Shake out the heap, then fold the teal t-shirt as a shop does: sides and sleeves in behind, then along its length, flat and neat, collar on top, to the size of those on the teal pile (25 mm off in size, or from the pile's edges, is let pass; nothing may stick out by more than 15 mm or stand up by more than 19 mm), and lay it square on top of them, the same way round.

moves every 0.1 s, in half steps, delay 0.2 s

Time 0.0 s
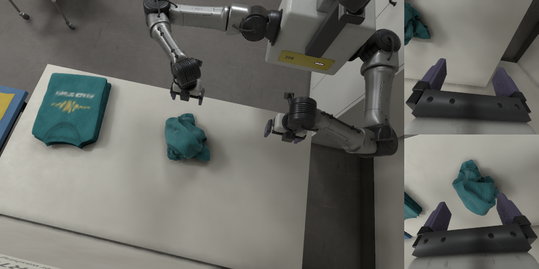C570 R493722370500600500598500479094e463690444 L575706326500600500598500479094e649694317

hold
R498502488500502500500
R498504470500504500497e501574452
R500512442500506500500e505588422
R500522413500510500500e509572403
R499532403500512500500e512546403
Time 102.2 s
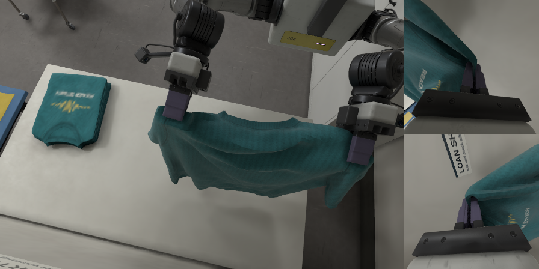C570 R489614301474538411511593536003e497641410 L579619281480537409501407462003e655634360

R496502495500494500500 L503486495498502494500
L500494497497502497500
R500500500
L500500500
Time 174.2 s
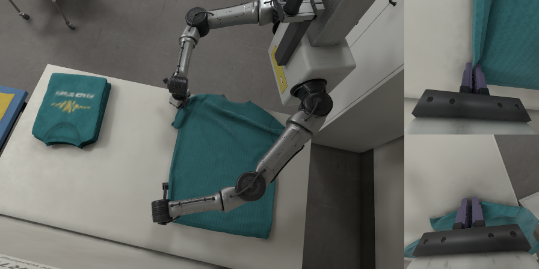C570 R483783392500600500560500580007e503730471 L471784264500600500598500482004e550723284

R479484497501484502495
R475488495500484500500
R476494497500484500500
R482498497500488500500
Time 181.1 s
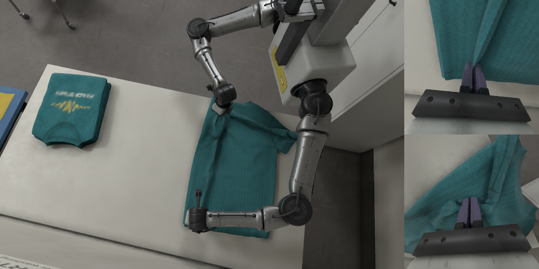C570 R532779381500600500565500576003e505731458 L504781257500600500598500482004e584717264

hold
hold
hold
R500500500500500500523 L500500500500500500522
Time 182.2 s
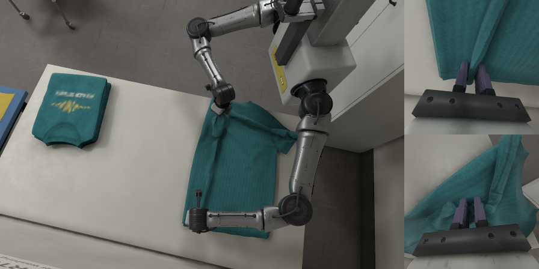C570 R531780381500600500565500576018e504731458 L505782257500600500598500482023e584717264

hold
R501498502 L503500500
R503494500 L510500499
R504490499500500500504 L517500496
R504484499500500500503 L525500495
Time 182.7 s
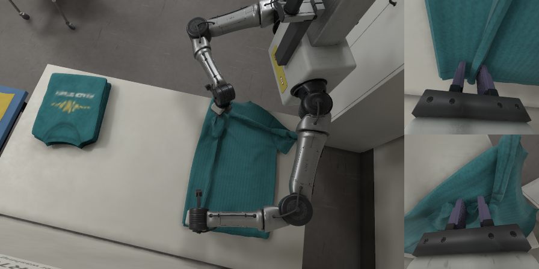C570 R531779381500600500565500576026e505731459 L505781257500600500598500482026e584717264

R504478499 L525498495
R503474500500500500507 L522496495500500500506
R499470498 L517484499
R492466497500500500507 L515466505500500500511
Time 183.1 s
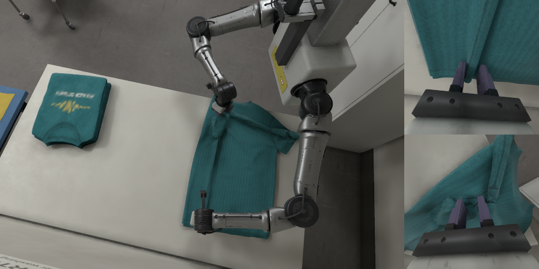C570 R532776381500600500565500576030e504730458 L510781256500600500598500482026e589716263

R488466495500498500500 L513452510
R485466495500498500509 L515450511502500499509
R482470491500494500500 L518454511502502499500
R478474490500490500503 L525460510500502500504
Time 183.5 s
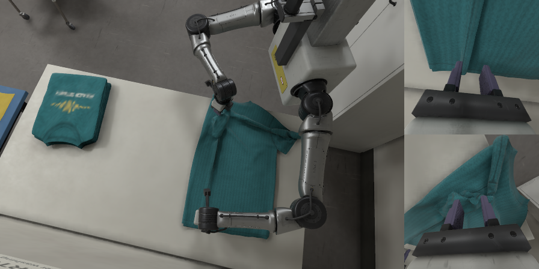C570 R530769380500600500564500576039e503726458 L513774257500600500598500482040e593714262

R474478485500490500500 L533466508500502500500
R470480483500490500500 L539468506500502500500
R466484482500490500500 L541472505
R467488483498490501500 L541478505502502499503
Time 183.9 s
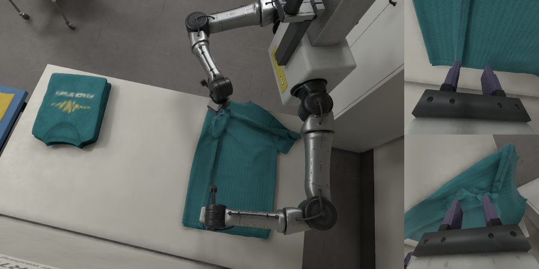C570 R525763378500600500559500580042e503722456 L519765260500600500598500481045e599711261

R474492485498492501500 L535484504
R484494490500494500505 L524490503500502500500
R490498495 L511496501
hold
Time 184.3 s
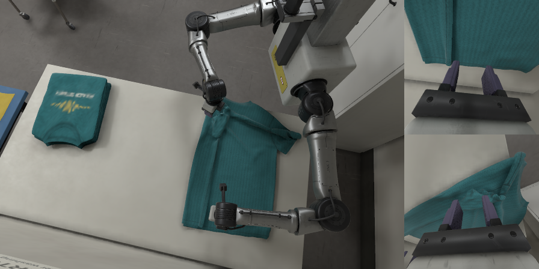C570 R519761374500600500554500584042e503719455 L527761260500600500598500479048e608709260

hold
R500500500500500500497
hold
hold
R503502500500494500500
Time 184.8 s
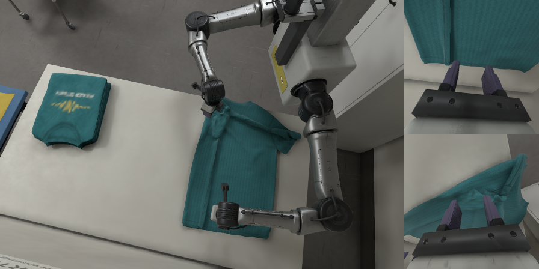C570 R518761374500600500553500585047e503719454 L528761260500600500598500479048e609709260

R508504501500486500500
R515506503500476500500
R520508504500466500500
R520512504500462500500
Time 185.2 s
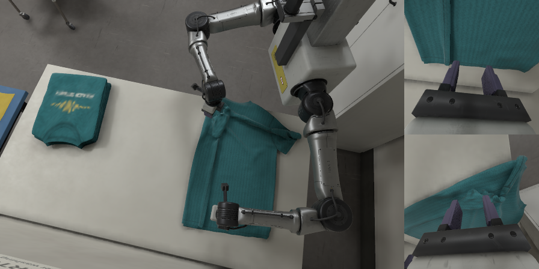C570 R519761374500600500547500588044e503719454 L528761260500600500598500479048e609709260

R518514503500462500500
R517516501500462500500
R515516503500460500500
R514518504500462500500
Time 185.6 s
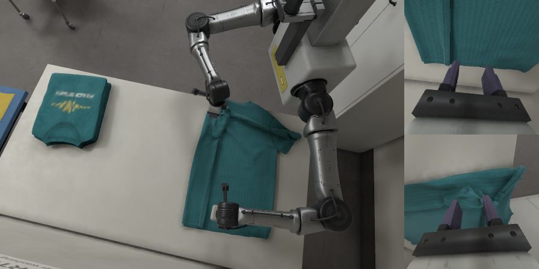C570 R523764375500600500521500598044e503720454 L528761260500600500598500479048e609709260

R514520504500462500500
R513520502500462500500
R510520502500462500500
R507522502500462500500e500498497
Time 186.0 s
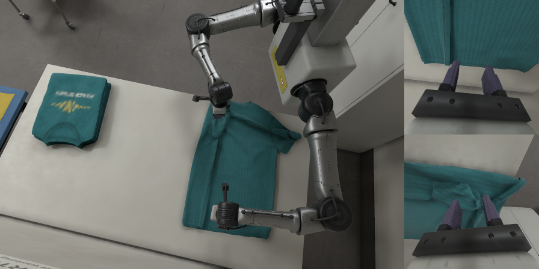C570 R526768376500600500492500600044e503722454 L528761260500600500598500479048e609709260

R504524502500462500500e500500500
R503522500500470500500
R503524500500478500500
R503528500500484500500
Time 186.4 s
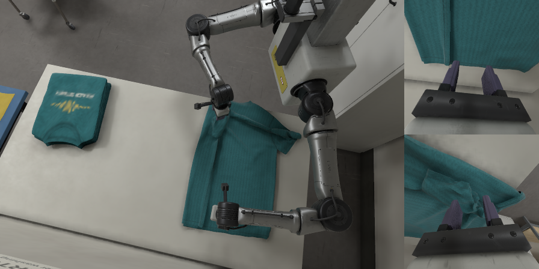C570 R528772376500600500465500594044e503722454 L528761260500600500598500479048e609709260

R501530502500490500500
R501530502500494500500
R501526502500496500500
R500520500
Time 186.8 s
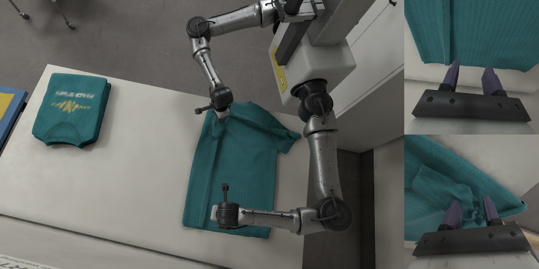C570 R528778376500600500456500590044e504725454 L528761260500600500598500479048e609709260

R499512498500498500500
hold
R500502500
hold
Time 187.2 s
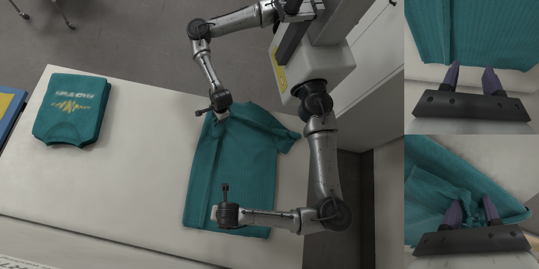C570 R528782376500600500454500589044e504728454 L528761260500600500598500479048e609709260

hold
hold
R500500500500500500490
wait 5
R498500501501500502492
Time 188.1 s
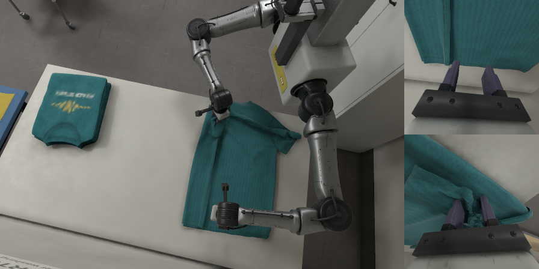C570 R528782376500600500454500589034e504728454 L528761260500600500598500479048e609709260

hold
hold
hold
R500500500500500500491
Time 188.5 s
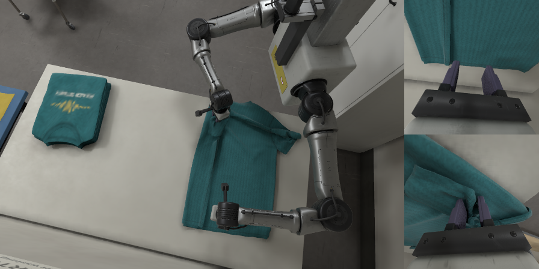C570 R528782376500600500454499589026e504727454 L528761260500600500598500479048e609709260

hold
hold
hold
R501500502500500500492
hold
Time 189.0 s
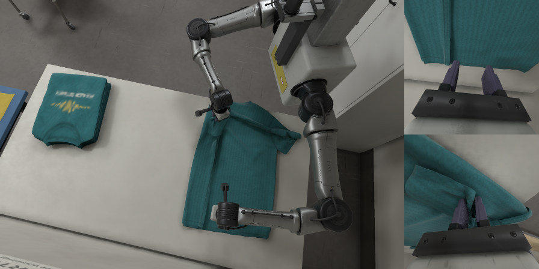C570 R528782376500600500454499589018e504727453 L528761260500600500598500479048e609709260

hold
hold
R500502500500500500495
R500502500500500500495
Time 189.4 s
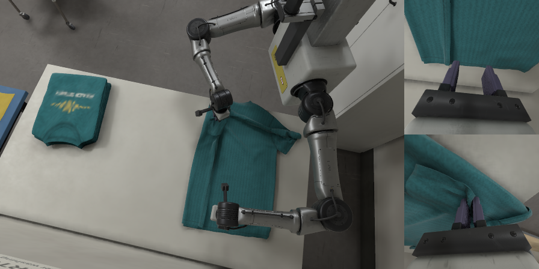C570 R528782376500600500454499589010e504727454 L528761260500600500598500479048e609709260

hold
R500500500
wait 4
R501492502
R504482499
R507472499500502500490
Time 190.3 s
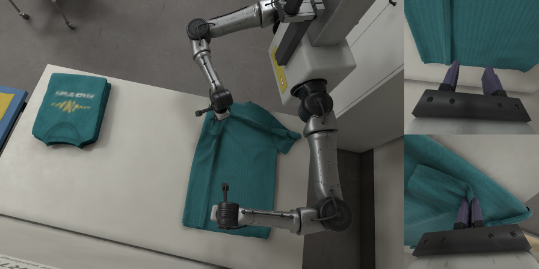C570 R528782376500600500454500589005e504727453 L528761260500600500598500479048e609709260

R510468497500506500500
R513468497500510500500
R514474498500514500500
R516480500500516500500
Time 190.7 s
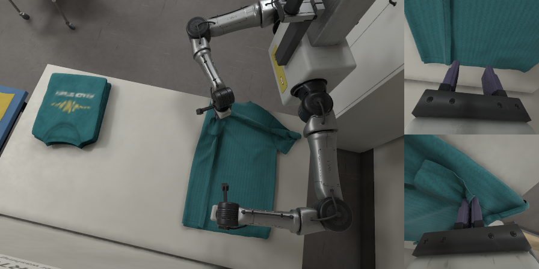C570 R530777376499600500456500590005e504725453 L528761260500600500598500479048e609709260

R516484500499516498500
R514488498500514500500
R513494500500514500500
R510496499500510500500
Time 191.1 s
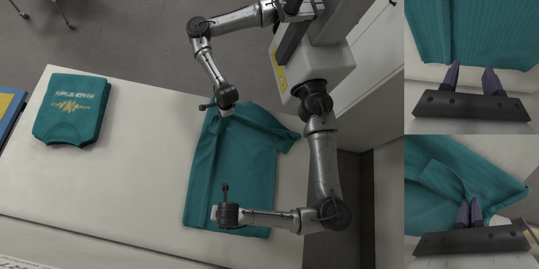C570 R532773375499600500464500593005e504723452 L528761260500600500598500479048e609709260

R506498500500506500500
R503500500 L501500502
hold
hold
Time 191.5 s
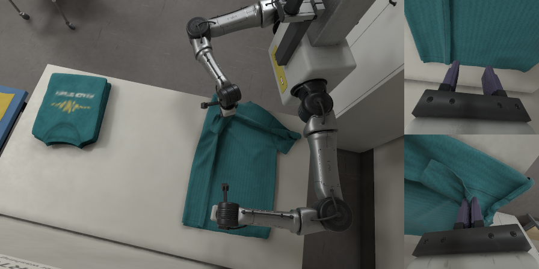C570 R535771375499600500473500596005e504723451 L528761260500600500598500479048e609709260

hold
R504500499500506500500
R512500495499514498500
R522502492499526498500
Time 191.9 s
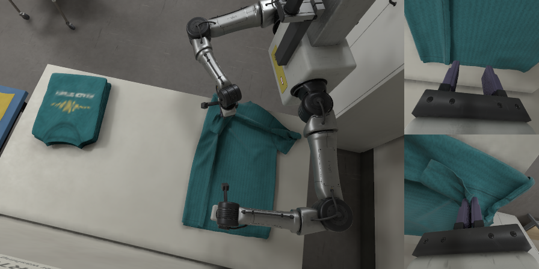C570 R535771375499600500473500596005e504723451 L528761261500600500598500479048e609709260

R529504488500534500500
R535506486500538500500
R536510487500538500500
R535516489500534500500
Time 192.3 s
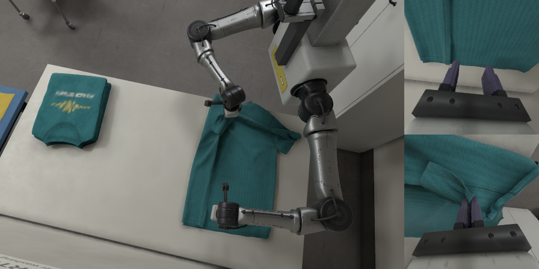C570 R539772374500600500490500599005e505725448 L528761261500600500598500479048e609709260

R531520490500530497500
R522516492499522498500
R513510497500514500500
R506506498
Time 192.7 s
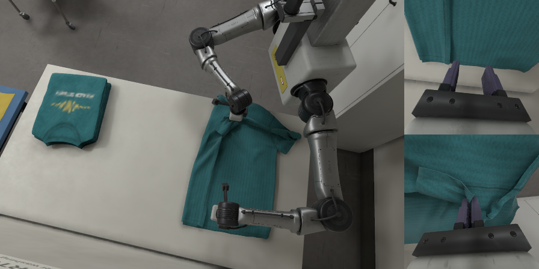C570 R547775371501600500517500598005e507730443 L528761260500600500598500479048e609709260

R502502499
hold
hold
hold
hold
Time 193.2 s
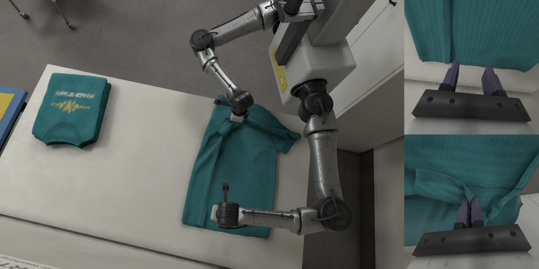C570 R548776370500600500521500598005e508731442 L528761261500600500598500479048e609709260

hold
R491508502
R485514505
R484514506
R487512503500500500523
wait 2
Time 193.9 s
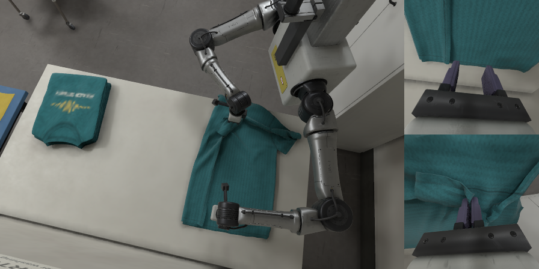C570 R546778371500600500521500598005e508732444 L528761261500600500598500479048e609709260

R500500500
hold
hold
R500498500501500502490
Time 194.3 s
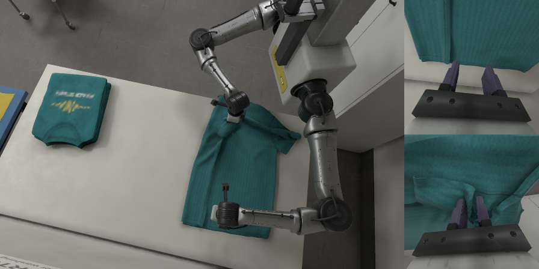C570 R545779371500600500521500598026e508732444 L528761260500600500598500479048e609709260

R504496499500500500490
R509494498500500500490
R503498500500500500490
R496504501500500500510
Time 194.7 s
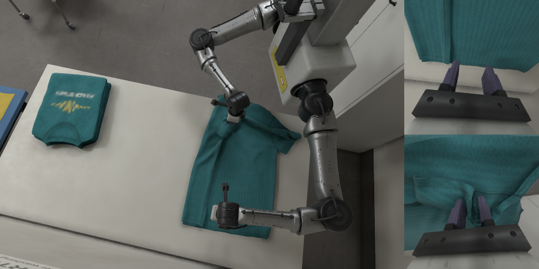C570 R545779371500600500521500598027e508732444 L528761261500600500598500479048e609709260

R493506501
hold
hold
hold
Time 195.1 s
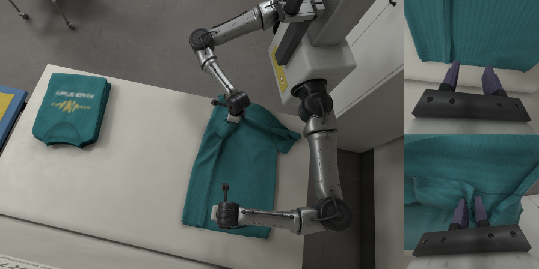C570 R545779371500600500521500598017e508732444 L528761261500600500598500479048e609709260

hold
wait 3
R497478503500500500505
R497456505
R491440508498504501500
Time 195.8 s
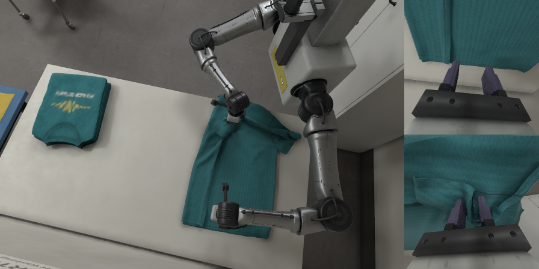C570 R545779371500600500521500598028e508732444 L528761261500600500598500479048e609709260

R491440511500512500506
R489456512500522500500
R491476511500532500500
R492486512500538500500
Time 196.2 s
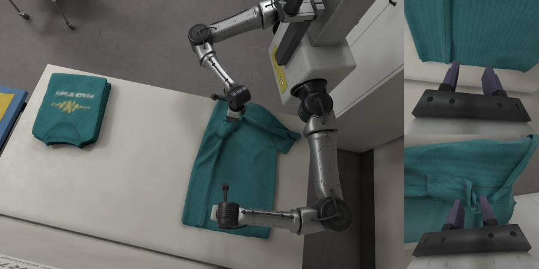C570 R543768373500600500525500597034e506726445 L528761261500600500598500479048e609709260

R492488512500538500500
R490490513500536500500
R490492513500536500504
R492492512500538500500
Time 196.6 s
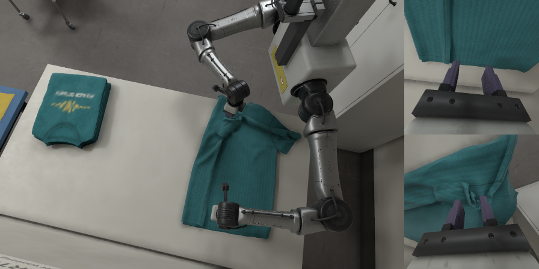C570 R542764375500600499549501587034e505725448 L528761261500600500598500479048e609709260

R492492512502538499505
R492492512502536499500
R492494512500536500500
R492494512500538500500
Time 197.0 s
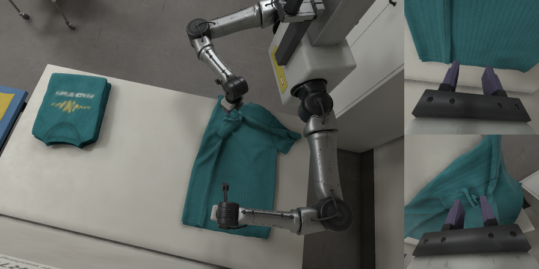C570 R540762378500600500571500570039e504726451 L528761261500600500598500479048e609709260

R492494512500538500500
R492496512500536500500e498496513
R493496514500536500504e495482515
R493496514500536500500e495482515
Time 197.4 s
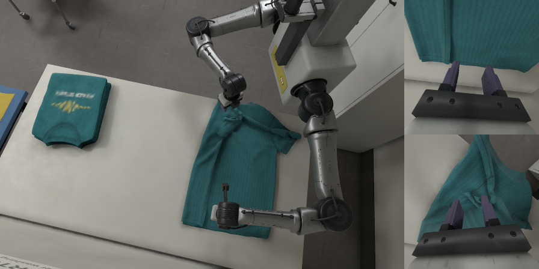C570 R538760381500600500588500548039e504726454 L528761261500600500598500479048e609709260

R493496514500538500505
R493498514500538500500
R493498514500536500503
R493498514500536500500
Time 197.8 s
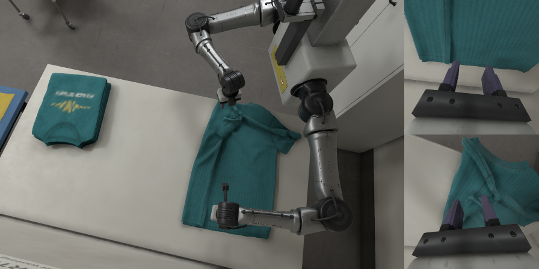C570 R536760384500600500597500523042e503724458 L528761261500600500598500479048e609708260

R495500512500536500500
R495500512500534500500
R496500511500528500500e496484511
R498500507500520500504e495474507
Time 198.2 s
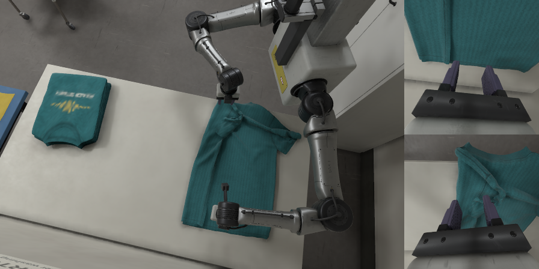C570 R535759386500600500600500495045e503725461 L528761261500600500598500479048e609708260

R498500504500512500500e497478503
R498500501500506500497
hold
hold
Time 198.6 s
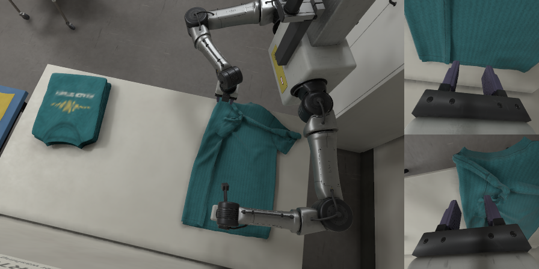C570 R535759388500600500598500479049e502721463 L528761261500600500598500479048e609709260

R500500500500498500507
hold
hold
R503500497500494500500
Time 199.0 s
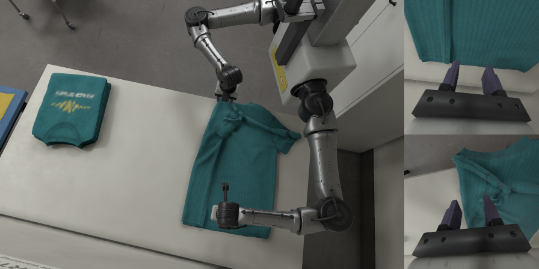C570 R534759388499600500598501479046e502721463 L528761261500600500598500479048e609709260

R505502496500488500500
R508504491502476499503
R511504485502468499496
R511504482500464500500
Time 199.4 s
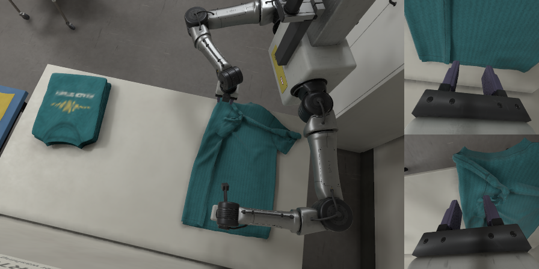C570 R535760388499600500599501483046e502721462 L528761261500600500598500479048e609709260

R511504482498462501491
R511506485500462500500
R511506485500464500500
R511506485500464500496
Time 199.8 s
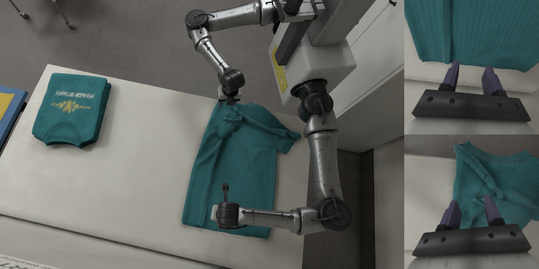C570 R537761385500600500600500505049e502721458 L528761260500600500598500479048e609709260

R513506484500464500497
R513506484500464500500
R510504484500464500500
R510504484500462500500
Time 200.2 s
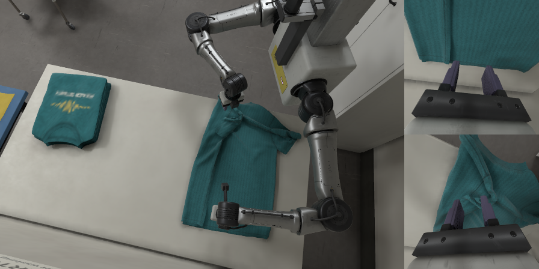C570 R540762381500600500593500536037e503721454 L528761261500600500598500479048e609709260

R513506484499462498496
R513506484499464498500
R511506485500464500500
R511504485500464500500
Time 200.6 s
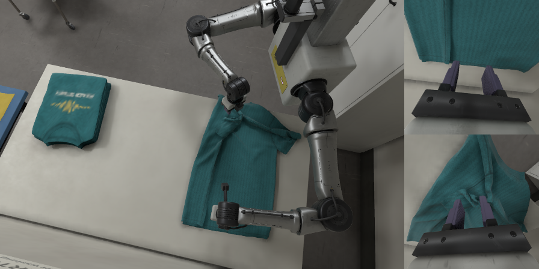C570 R542763378500600500580500560033e504721450 L528761260500600500598500479048e609709260

R511504485500464500497
R511506485500464500500
R513506484500464500500
R511506482500464500500
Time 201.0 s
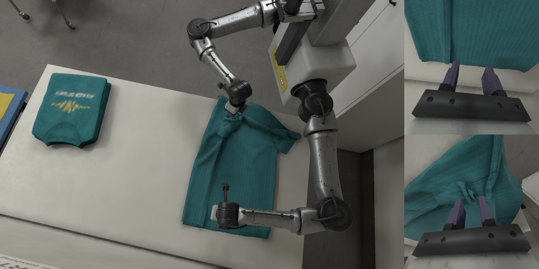C570 R545764375500600500561500579030e505720446 L528761261500600500598500479048e609709260

R511504485500464500497
R510504487500466500507
R508504488500472500500
R506504492500480500500
